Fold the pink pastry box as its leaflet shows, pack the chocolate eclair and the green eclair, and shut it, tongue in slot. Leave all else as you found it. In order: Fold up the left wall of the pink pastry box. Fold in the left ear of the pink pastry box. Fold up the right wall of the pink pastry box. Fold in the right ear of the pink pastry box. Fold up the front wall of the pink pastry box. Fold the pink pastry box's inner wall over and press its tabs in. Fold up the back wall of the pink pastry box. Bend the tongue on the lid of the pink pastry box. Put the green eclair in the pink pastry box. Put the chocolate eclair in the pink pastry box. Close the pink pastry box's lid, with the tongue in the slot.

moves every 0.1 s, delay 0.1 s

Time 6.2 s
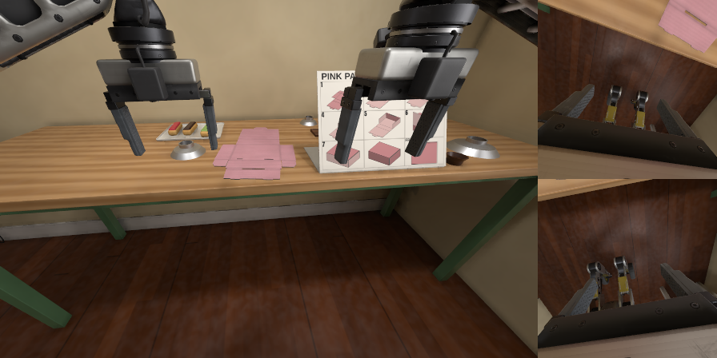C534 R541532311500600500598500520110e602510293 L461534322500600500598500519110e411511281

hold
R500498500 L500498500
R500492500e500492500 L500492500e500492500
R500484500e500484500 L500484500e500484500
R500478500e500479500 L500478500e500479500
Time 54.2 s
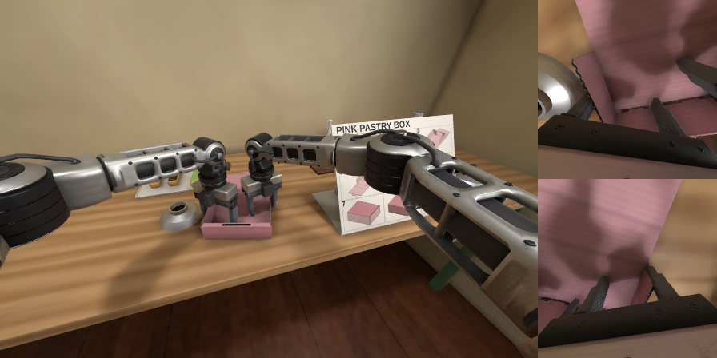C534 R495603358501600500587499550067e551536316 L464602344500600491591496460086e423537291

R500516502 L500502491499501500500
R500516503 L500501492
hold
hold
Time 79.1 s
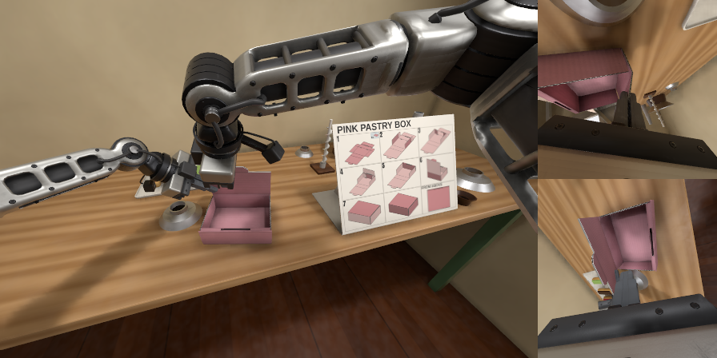C534 R476556332486589544501544410000e556499306 L462580356564567536499453588002e393539272

R499482534
R500493525
R500503517
R500510510
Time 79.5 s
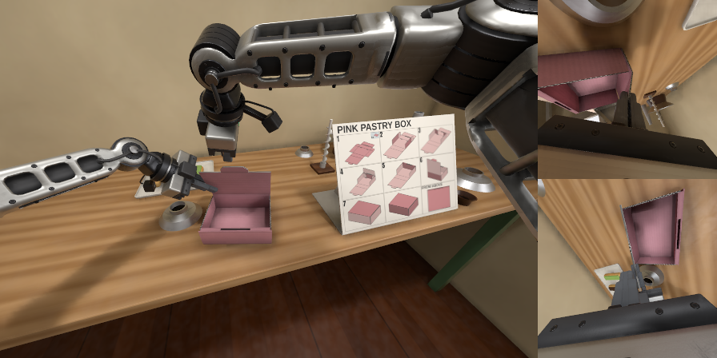C534 R476550345485588545501545411000e555500307 L462581356564567536499453588002e393539272

R500514503501500500500e499502501
R500513492
R500511483
R500511483
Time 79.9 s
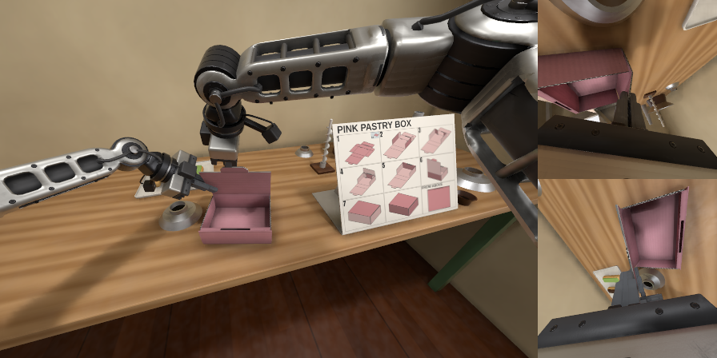C534 R476555346485588545501546411000e555501307 L462581356564567536499453588002e393539272

R500513484
R500514488
R500514491 L499500502
R500514498
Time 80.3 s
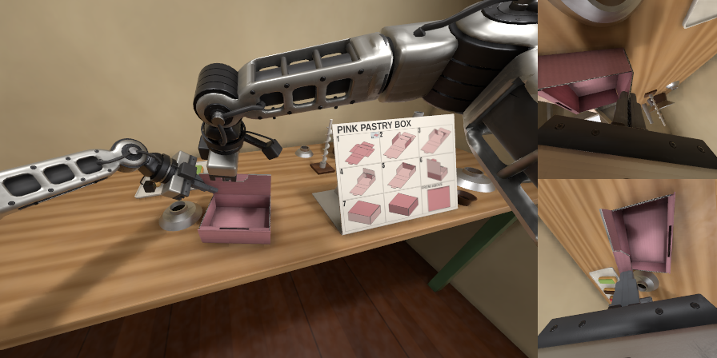C534 R476560340485587546500547412000e555501307 L462581356565567537500452588002e393539272

R500513505
R500511509
R500510511
R500507512
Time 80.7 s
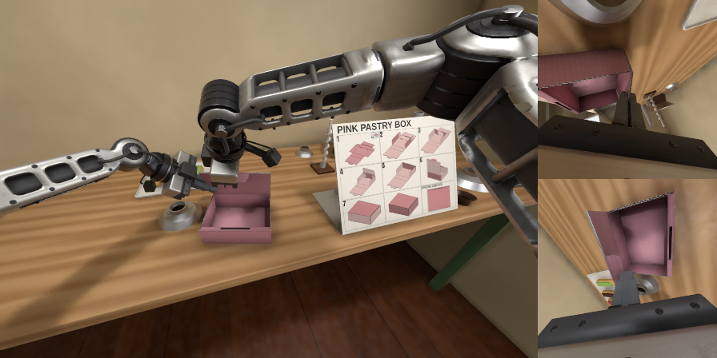C534 R476565341485588546501546411000e555503309 L462581356564567537499453588002e393539272

R501503511
R501501507
R500502501
R501508488499500500500
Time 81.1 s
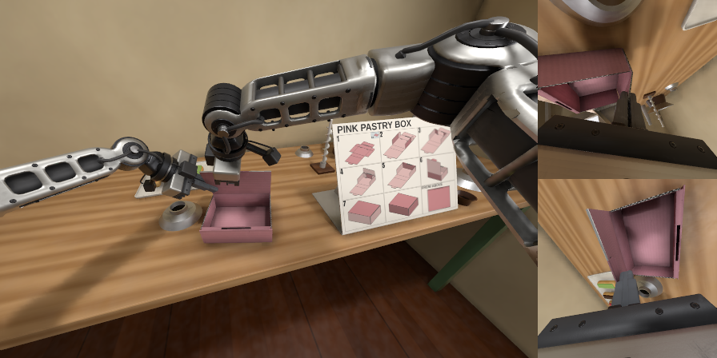C534 R476566345485588545501546411000e555505309 L462580356564568537498453588002e393539272

R503516477497500500500
R511523474492500500500
R518528476487500500500
R522530480485500500500
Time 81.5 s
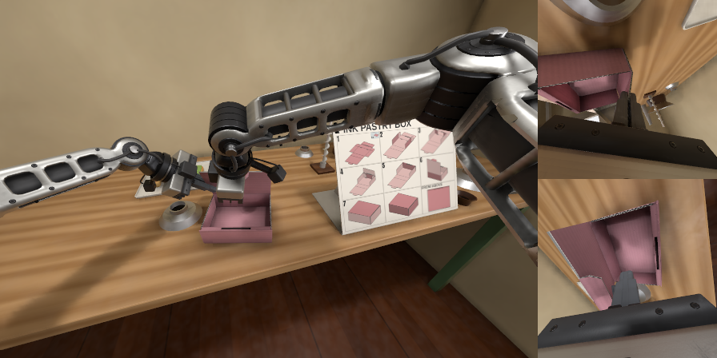C534 R480574336486591538501538408000e557507310 L462580356564567537499453588002e393539272

R522528482485499500500e520515503
R519524485486499500500e517513502
R515520488489500500500
R509518493494500500500
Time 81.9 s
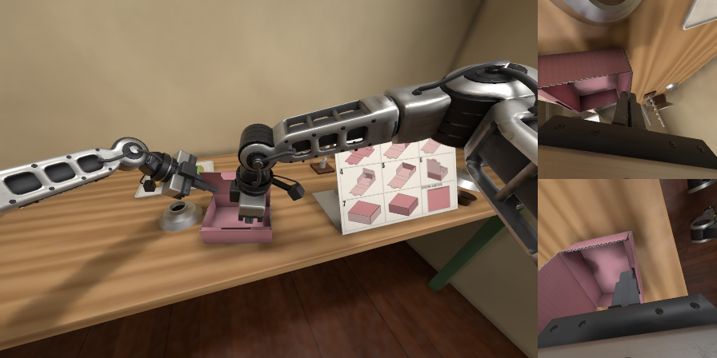C534 R488586328485597517501518402000e566514312 L462581356564568536499453588002e393539272

R503516498
R500509500
hold
R500507500499500499500
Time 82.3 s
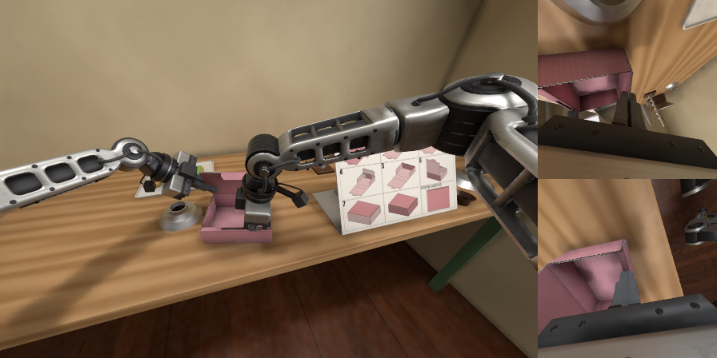C534 R490590327485598515501515401000e567517312 L462581356564567537499453588002e393539272

hold
hold
L501502510495500500529
L503504518490500500540
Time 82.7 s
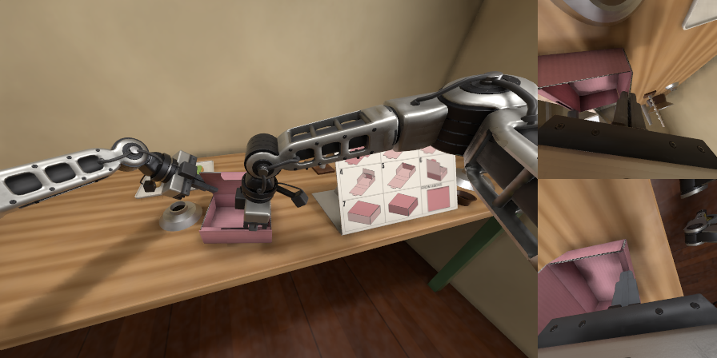C534 R490590327486598514501515401000e567517312 L462581357564568536499454589007e393539272

L504504521488500500540
L504504520488500501540
L504503520488500501532
R500507501 L502502519489500500500
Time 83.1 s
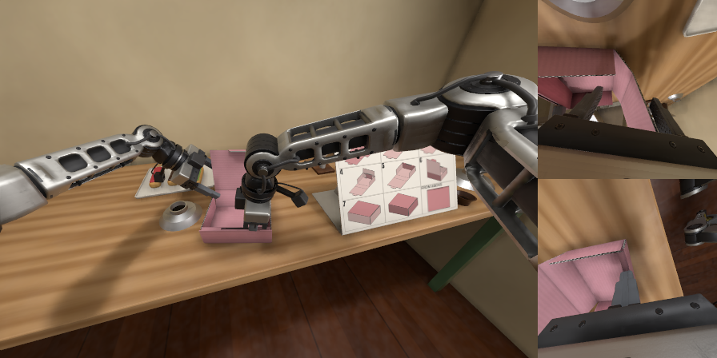C534 R490590327486598514501515401000e567517312 L463582365564573523499471596094e406539282

L493496511493499500500
L482489502498499500496
L471485497501501501500
R500505500499500500527 L466485495501504503500
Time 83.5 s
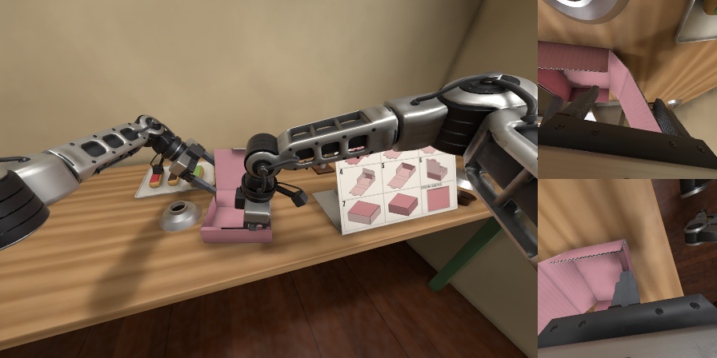C534 R490590327486598514502515401000e567517312 L458579368564575517499479598091e417538288

R501493502500497500500 L464491492501508506500
R502479502500493498532 L463498488502512509496
R503474492502483496500 L462503486503514511500
R504481479504473495510 L462506484503516512496
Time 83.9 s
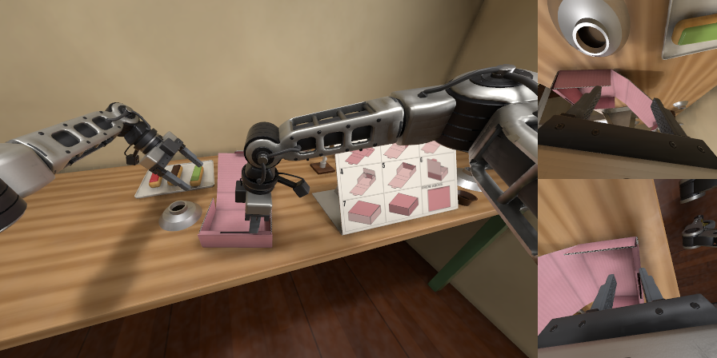C534 R491583327487598513510515402041e568515311 L442576364558581510515477596087e413534286

R505490474505468494500 L462508484503517513500
R505494472505467493509e500489496 L462508485504517513496
R504495471505467493500 L462508485503517513500
R504495471504467493509 L461507484503517513496
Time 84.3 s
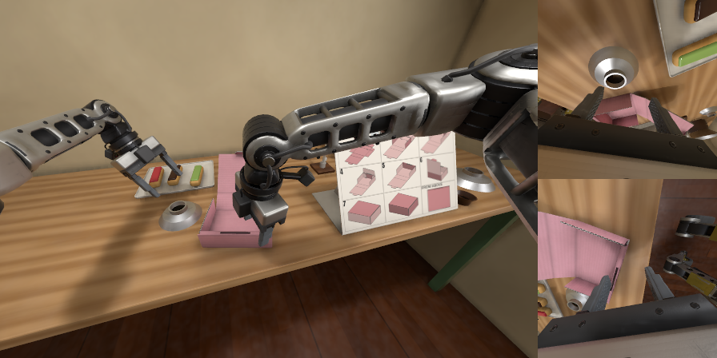C534 R493579315489598515557519420060e570510310 L425579357543590502543478587079e409532284

R505495472504467493500 L462507485503517513500
R505496472504468493509 L462507485503517513496
R505496471504468492500 L462507486503516513500
R505496471504467493509 L461507486503516512494
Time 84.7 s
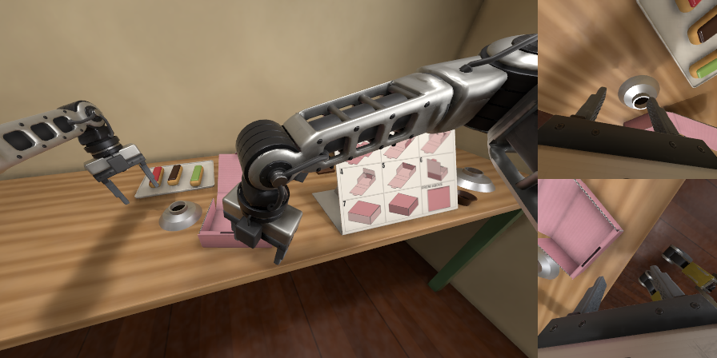C534 R495577303492598517590515459078e569508309 L408582350523597497568486572071e403530280

R505496472504467493500e493490497 L464506487503516511500e483493485
R505496472505468493508 L468505488503514511500
R504495472504469493500 L472505490503512510500
R503496474504471494500 L476504492502510508500
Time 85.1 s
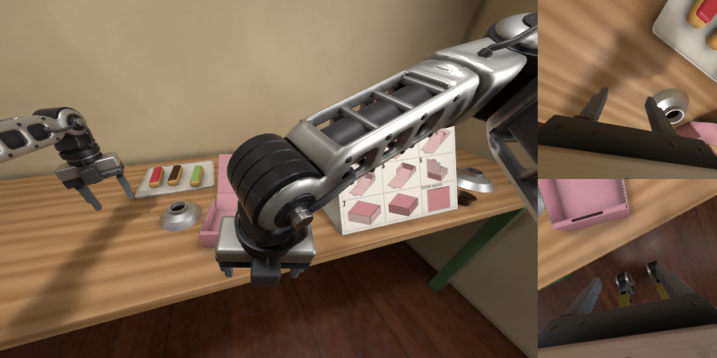C534 R497575290493598521599506509095e566504308 L393585344506600499584496553065e395528274

R502498484502482496500 L486502495501506504500
R501499495500494498500
hold
hold
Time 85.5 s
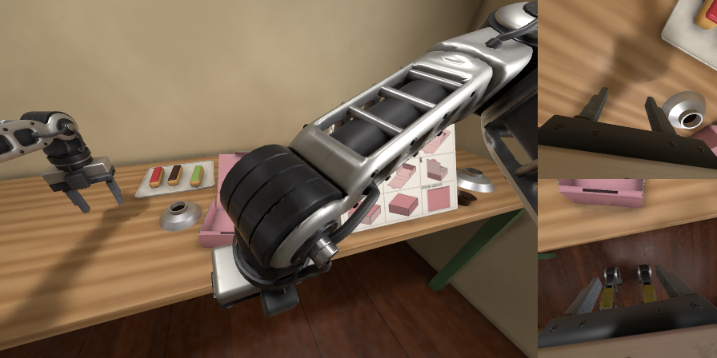C534 R498574284493597522595500531095e563502307 L388586342500600500588500547065e392528270

hold
B506500492
B518500476
R501501502 L501502503 B532499458
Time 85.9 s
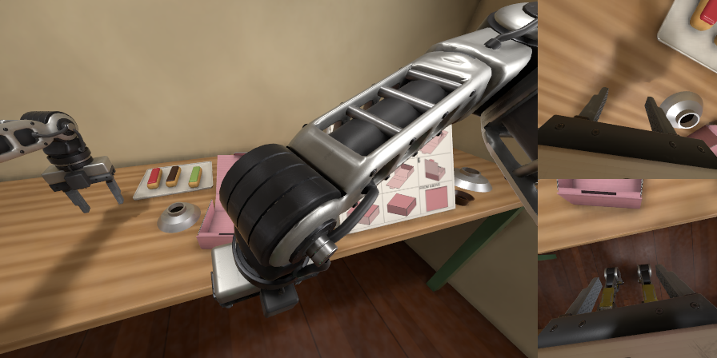C534 R498574285493597522595500531095e563502308 L388586343501600500588499547065e392528271

B541498445
L502501502 B546497439
L501499500500501501500 B546497439
B541498446
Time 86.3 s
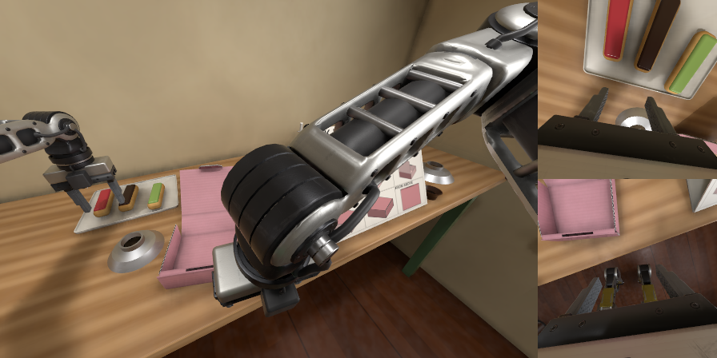C534 R498574284493597521595500531095e561502306 L388586343501600500588500547065e392528266

L500500500500500500500 B531499458
L499499498 B519499474
hold
L499499498
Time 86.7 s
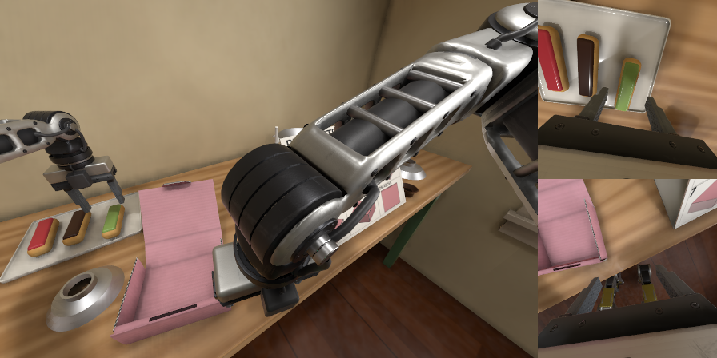C534 R498574284493598521595500531095e563502307 L388586343500600499589500546065e392528270

hold
hold
hold
hold
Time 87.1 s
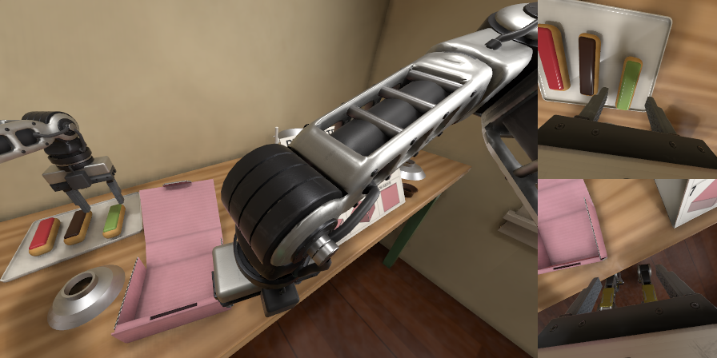C534 R498574284493597521595500531095e563502307 L388586343500600500589500546065e392528271

L500518500500500500496
L499535500
L499538500500500500496
L500530500
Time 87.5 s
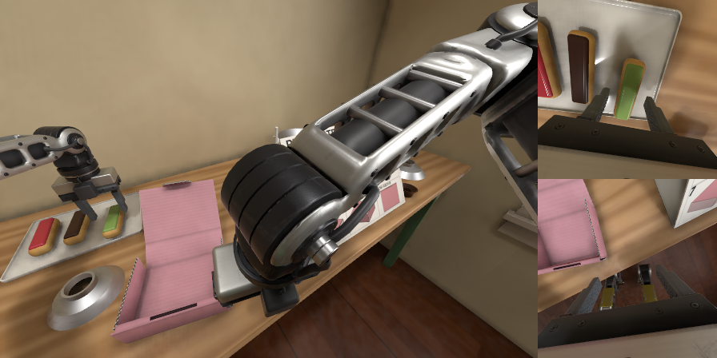C534 R498574284493597521595500531095e563502307 L388596342500600500588500547057e392531271

L500517500500500500496
hold
hold
L501499500500500500496
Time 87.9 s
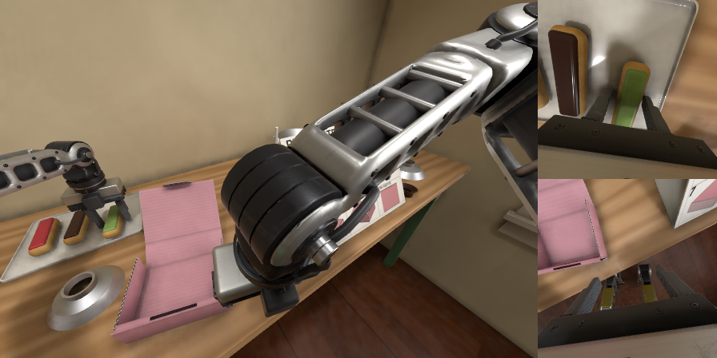C534 R498574284493597521595500531095e563502307 L388602343500600500588500547053e393535272

L500500500
L500500500500500500496
hold
L500500500500500500496
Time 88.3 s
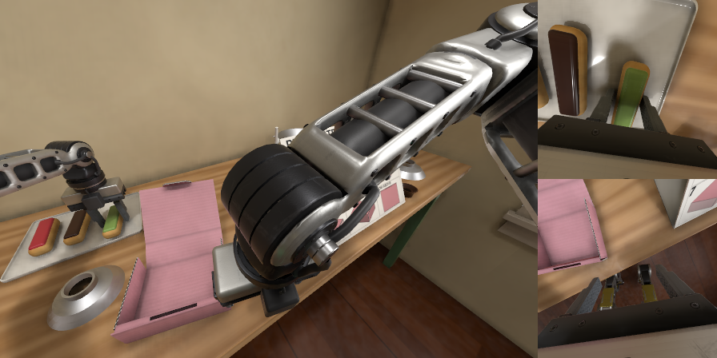C534 R498574284493597521595500531095e563502307 L388602343500600500588500547045e393535272

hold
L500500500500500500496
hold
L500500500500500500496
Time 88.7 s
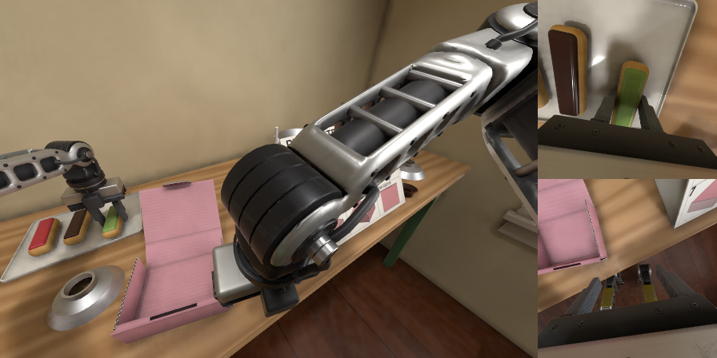C534 R498574284493597521595500531095e563502307 L388602343500600500588500547037e393535272

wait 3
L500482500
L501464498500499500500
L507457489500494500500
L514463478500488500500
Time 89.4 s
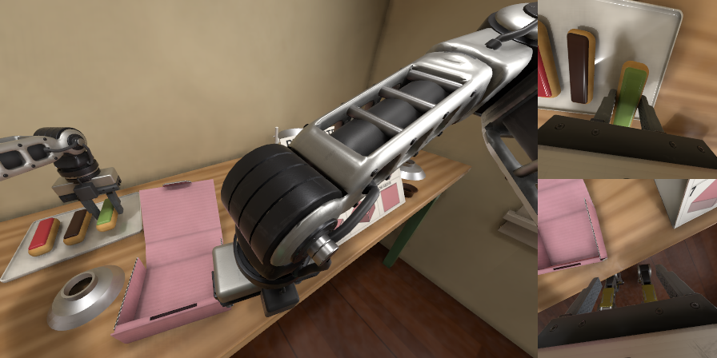C534 R498574284493597521595500531095e563502307 L388592342500600500588500548038e392532271

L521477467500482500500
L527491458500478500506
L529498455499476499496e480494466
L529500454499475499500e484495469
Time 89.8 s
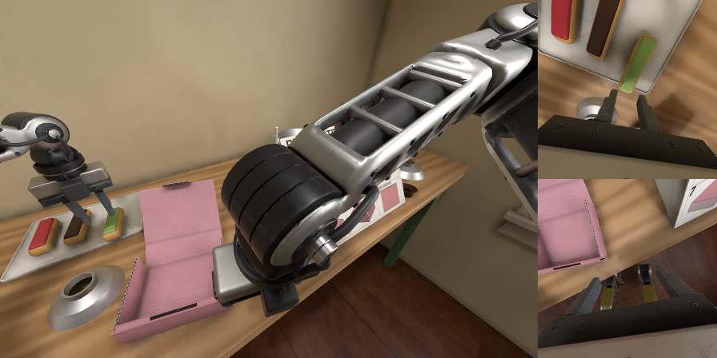C534 R498574284493597521595500531095e563502307 L398583326499600501571500571035e383526258

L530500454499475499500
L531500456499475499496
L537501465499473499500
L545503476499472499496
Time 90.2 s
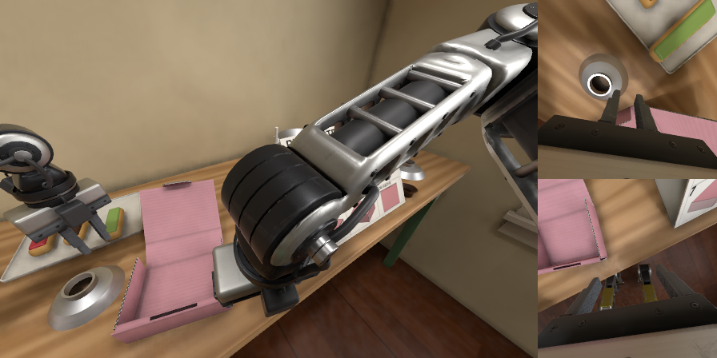C534 R498574284493597521595500531095e563502307 L412583308500600501539499592026e377525245

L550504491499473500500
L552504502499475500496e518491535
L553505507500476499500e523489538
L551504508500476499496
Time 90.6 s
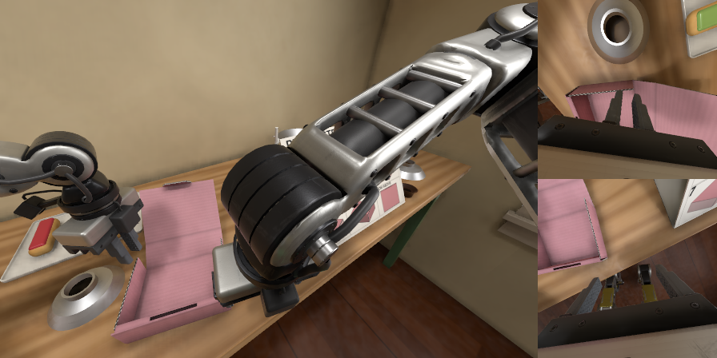C534 R498574284493597521595500531095e563502307 L434584305499600500500500600018e381522253

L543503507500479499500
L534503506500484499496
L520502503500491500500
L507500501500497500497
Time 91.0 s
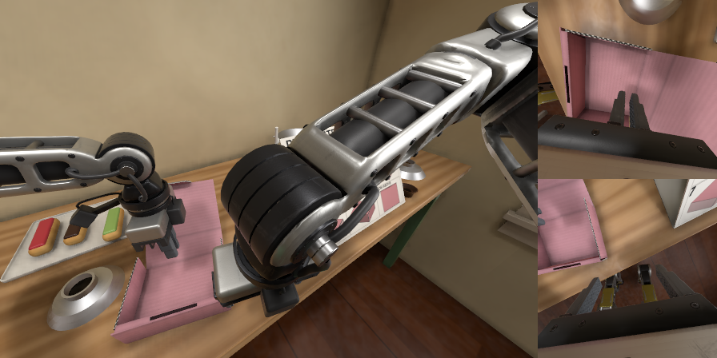C534 R498574284493597521595500531095e563502307 L451586308500600500472500596010e391520268

hold
L499500500500500499497
L496500500500502500540
L482499497500508500540
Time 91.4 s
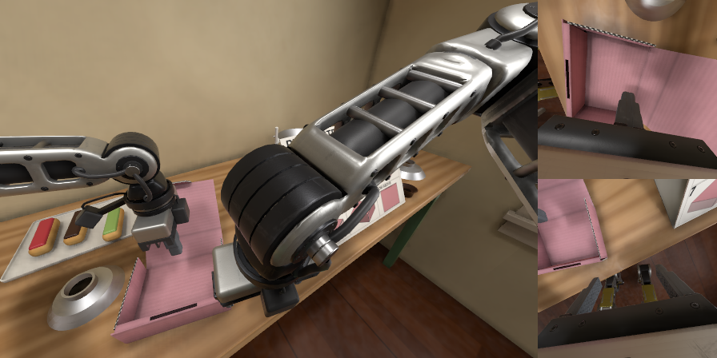C534 R498574284493597521595500531095e563502307 L452586308500600500471500596000e392520269

L466497494500515500540
L455496492500520500526
L451496492500523500500e475505463
L450497493500524500500e478504462
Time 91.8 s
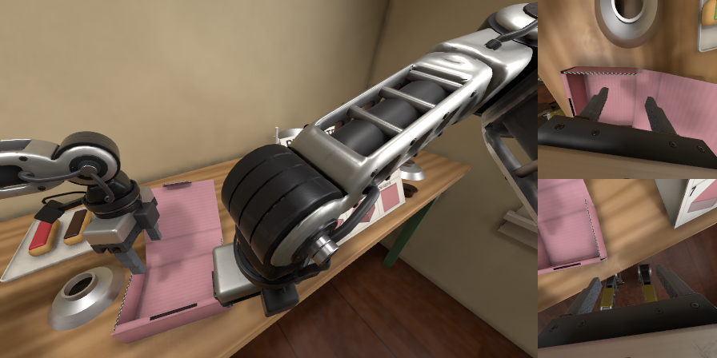C534 R498574284493597521595500531095e563502307 L436584305500600500495500600065e384522259

L450497495500524500500
L452499506500525501500
L455501519500527501500
L462504531500526500500
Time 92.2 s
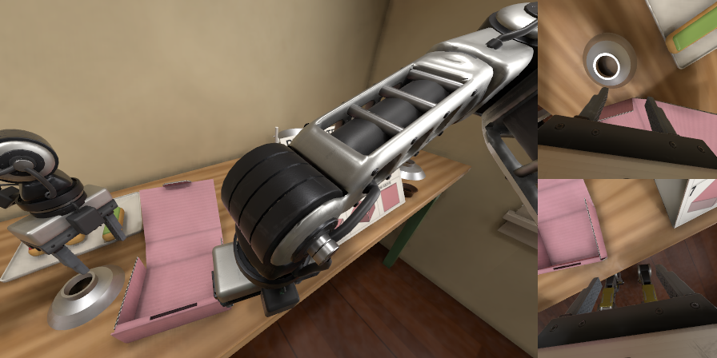C534 R498574284493597521595500531095e563502307 L415583306500600500533500595065e377524245

L469505539500524500500
L472506543500524501500
L473506543500524501500e515500529
L473505542501523500500e517502531
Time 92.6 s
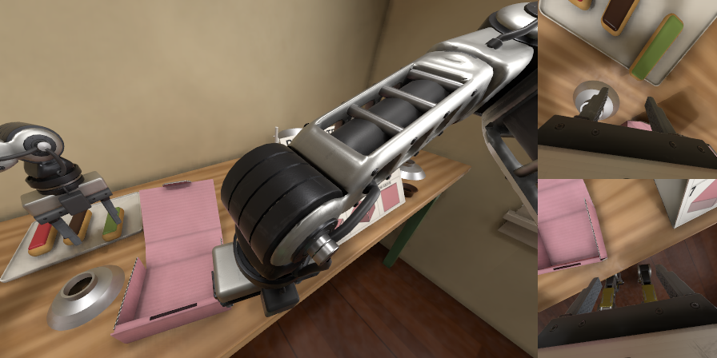C534 R498574284493597521595500531095e563502307 L400586322501600500565500576065e379526252

L475505541501522500500e520504532
L479505535501519501500
L484504528501515501500
L492502516501508501500
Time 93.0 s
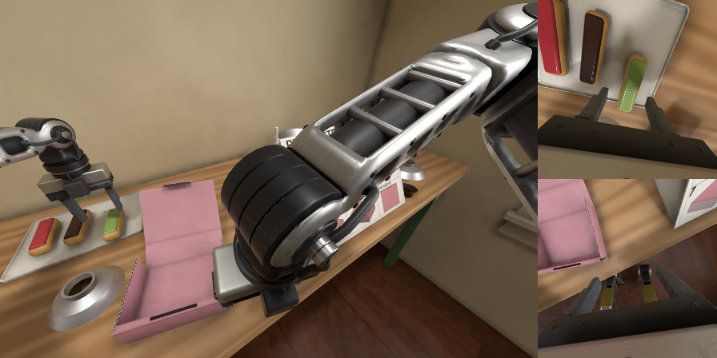C534 R498574284493597521595500531095e563502307 L389588338501600500585500553065e387528265

hold
hold
hold
L500500501500500500500
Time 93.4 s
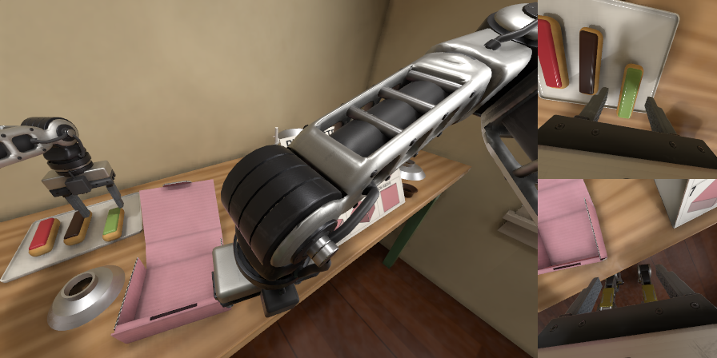C534 R498574284493597521595500531095e563502307 L388588341500600500587500549065e390529269

hold
L503508499500500500496
L507523495500498500500
L506531495500497500496
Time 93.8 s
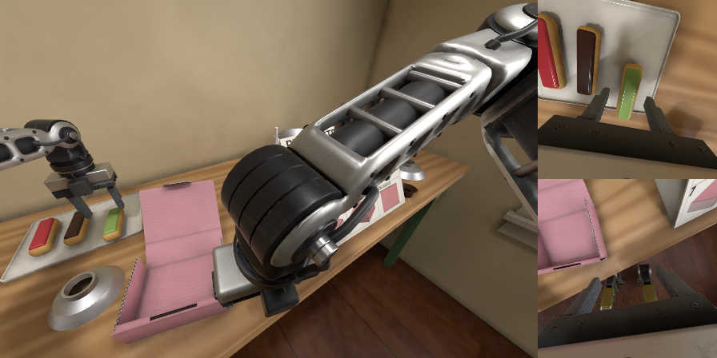C534 R498574284493597521595500531095e563502307 L389591341500600500587500549061e390529269

L503530497
L501521499500500500496
L500509500
hold
